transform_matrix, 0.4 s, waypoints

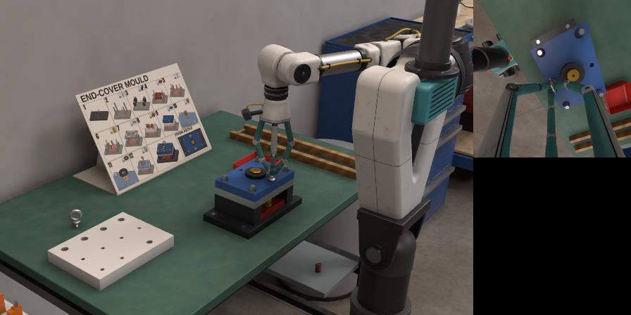R 433 -233 991, -1 0 -100, 57 -82 0, 0, tips 0 -6 197, 3 3 197, -5 0 197. Base. Camera -413 1047 1735, 55 -73 -42, -79 -61 3
matrix: 0.821 0.571 -0.006 0.433 0.571 -0.821 -0.003 -0.233 -0.007 -0.001 -1.000 0.991; gripper: 0.000; thumb: 0.000 -0.006 0.197; index: 0.003 0.003 0.197; middle: -0.005 0.000 0.197
base: 0.000 0.000 0.000

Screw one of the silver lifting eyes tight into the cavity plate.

matrix: 0.995 -0.099 -0.001 0.435 -0.099 -0.995 -0.001 -0.232 -0.001 0.001 -1.000 0.992; gripper: 0.009; thumb: 0.000 0.005 0.193; index: -0.012 -0.006 0.190; middle: 0.012 -0.007 0.190
